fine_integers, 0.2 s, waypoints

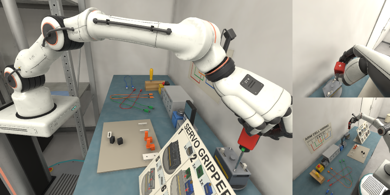R 944 -219 290, 40 36 -84, 67 -74 0, 36, tips 21 38 177, 34 95 177, 9 96 178, -14 61 79, -31 59 72. Base. Camera 661 -580 518, -7 90 -44, 99 9 4
94389,-21877,29001,-26492,-10262,-7721,3615,2109,3789,17678,3359,9477,17740,851,9590,17767,-1399,6134,7942,-3093,5917,7235,0,0,0

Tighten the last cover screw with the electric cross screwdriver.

94413,-21684,29967,-26551,-10147,-7724,2115,2331,6588,16879,3258,8367,17441,721,8133,17254,-1418,6171,7906,-3036,5913,7241,-3,23,1
